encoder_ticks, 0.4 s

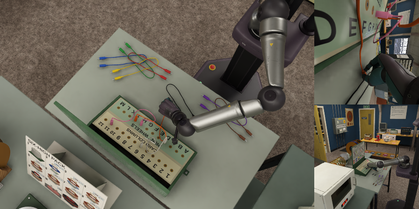R joints -32 98 -65 69 30 63 50, 515 -158 835, -61 -18 -77, 27 -96 1, 0, tips 15 38 124, 17 59 126, 6 44 69, -10 40 61, -21 40 55. Torso joints 792. Base. Camera 910 75 2192, -25 -20 -95, -61 80 -1
1685,3165,1305,2839,2394,2766,2613,0,15,38,124,17,59,126,6,44,69,-10,40,61,-21,40,55,792,0,0,2048

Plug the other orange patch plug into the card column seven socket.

1687,3159,1306,2840,2395,2770,2609,0,18,54,118,19,39,118,6,44,63,-10,41,57,-21,41,51,791,0,0,2048
